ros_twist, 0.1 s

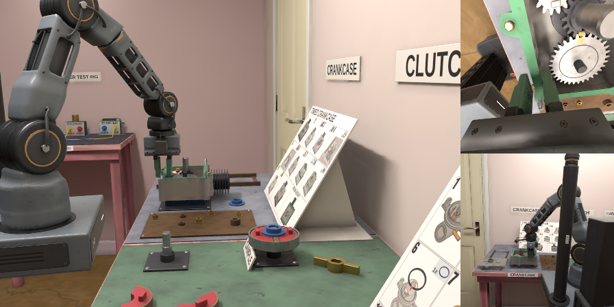R 341 239 93, 0 0 -100, 99 -14 0, 19. Base. Camera 315 -974 354, 17 97 -17, 98 -18 -2

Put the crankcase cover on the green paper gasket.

twist: {linear: {x: 0.000, y: 0.000, z: 0.060}, angular: {x: -0.01, y: 0.01, z: 0.09}}
gripper: {position: 0.019}
cmd_vel: {linear: {x: 0.000, y: 0.000}, angular: {z: 0.00}}
